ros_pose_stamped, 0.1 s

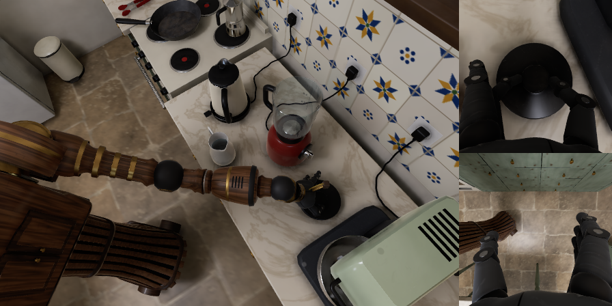R 424 -383 436, 28 33 -90, 76 -65 0, 126, tips 0 -75 145, 23 74 147, 0 74 147, -23 74 147. L 836 373 42, 56 20 -80, 34 -94 0, 44, tips 0 32 144, 23 -88 141, 0 -30 146, -23 -86 142. Camera 701 108 968, -22 37 -91, 96 24 -13
right_pose: {position: {x: 0.4236, y: -0.3826, z: 0.4358}, orientation: {x: -0.885, y: -0.410, z: -0.203, w: 0.091}}
right_gripper: {position: 0.1261}
right_thumb: {thumb_x: 0.0000, thumb_y: -0.0753, thumb_z: 0.1451}
right_index: {index_x: 0.0230, index_y: 0.0736, index_z: 0.1467}
right_middle: {middle_x: 0.0000, middle_y: 0.0736, middle_z: 0.1467}
right_ring: {ring_x: -0.0230, ring_y: 0.0737, ring_z: 0.1467}
left_pose: {position: {x: 0.8362, y: 0.3727, z: 0.0418}, orientation: {x: -0.935, y: -0.164, z: -0.310, w: 0.054}}
left_gripper: {position: 0.0441}
left_thumb: {thumb_x: 0.0000, thumb_y: 0.0320, thumb_z: 0.1442}
left_index: {index_x: 0.0230, index_y: -0.0876, index_z: 0.1409}
left_middle: {middle_x: 0.0000, middle_y: -0.0298, middle_z: 0.1458}
left_ring: {ring_x: -0.0230, ring_y: -0.0863, ring_z: 0.1417}

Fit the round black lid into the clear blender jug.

right_pose: {position: {x: 0.4237, y: -0.3825, z: 0.4357}, orientation: {x: -0.885, y: -0.410, z: -0.203, w: 0.091}}
left_pose: {position: {x: 0.8360, y: 0.3736, z: 0.0463}, orientation: {x: -0.935, y: -0.164, z: -0.310, w: 0.055}}
left_gripper: {position: 0.0297}
left_thumb: {thumb_x: 0.0000, thumb_y: 0.0028, thumb_z: 0.1344}
left_index: {index_x: 0.0230, index_y: -0.0886, index_z: 0.1400}
left_middle: {middle_x: 0.0000, middle_y: 0.0114, middle_z: 0.1278}
left_ring: {ring_x: -0.0230, ring_y: -0.0883, ring_z: 0.1397}
